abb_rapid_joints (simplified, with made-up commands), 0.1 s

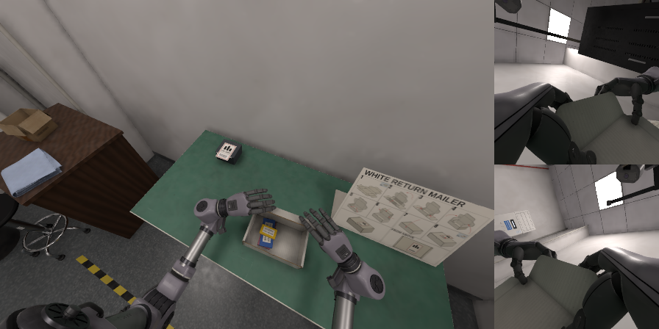R joints 0 6 90 -64 69 58, 461 -80 1089, 58 78 -26, -17 42 89, 81, tips 15 -1 124, 25 94 125, 5 95 125, -15 95 122, -38 93 108. L joints -4 3 95 -67 64 58, 454 66 1089, 64 -72 -26, 12 44 -89, 56, tips 18 -14 124, 24 -85 125, 5 -85 126, -14 -81 122, -35 -81 109. Torso joints 545. Base. Camera 225 32 1649, 52 25 -81, 44 -90 0
T_ROB_R: MoveAbsJ [0.0,5.7,89.8,-63.6,69.2,58.5], v10, fine, tool0;
T_ROB_R: g_MoveTo 80.7;
T_ROB_R: Set_thumb [15.3,-1.0,124.0];
T_ROB_R: Set_index [24.9,94.3,124.9];
T_ROB_R: Set_middle [5.0,95.0,125.3];
T_ROB_R: Set_ring [-15.1,94.7,121.7];
T_ROB_R: Set_little [-37.7,93.0,107.6];
T_ROB_L: MoveAbsJ [-4.0,2.5,94.6,-66.5,63.9,58.1], v10, fine, tool0;
T_ROB_L: g_MoveTo 56.1;
T_ROB_L: Set_thumb [18.1,-14.4,124.2];
T_ROB_L: Set_index [24.0,-85.5,125.4];
T_ROB_L: Set_middle [5.0,-85.4,125.6];
T_ROB_L: Set_ring [-13.8,-80.8,121.7];
T_ROB_L: Set_little [-35.3,-81.4,109.2];
Set_torso [545.5];
Set_base [0.0,0.0,0.0];

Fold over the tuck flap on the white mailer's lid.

T_ROB_R: MoveAbsJ [-0.1,5.1,87.8,-61.3,72.7,50.0], v100, fine, tool0;
T_ROB_R: g_MoveTo 76.9;
T_ROB_R: Set_thumb [15.3,1.8,124.0];
T_ROB_R: Set_index [25.0,92.6,124.9];
T_ROB_R: Set_middle [5.0,93.4,125.3];
T_ROB_R: Set_ring [-15.1,93.1,121.7];
T_ROB_R: Set_little [-37.8,91.2,108.5];
T_ROB_L: MoveAbsJ [-4.1,2.1,92.2,-63.5,67.8,48.2], v150, fine, tool0;
T_ROB_L: g_MoveTo 64.6;
T_ROB_L: Set_thumb [14.7,-7.2,124.2];
T_ROB_L: Set_index [24.0,-86.1,125.3];
T_ROB_L: Set_middle [5.0,-85.7,125.6];
T_ROB_L: Set_ring [-14.3,-86.6,121.7];
T_ROB_L: Set_little [-36.7,-86.0,109.2];
Set_base [0.1,0.2,0.0];
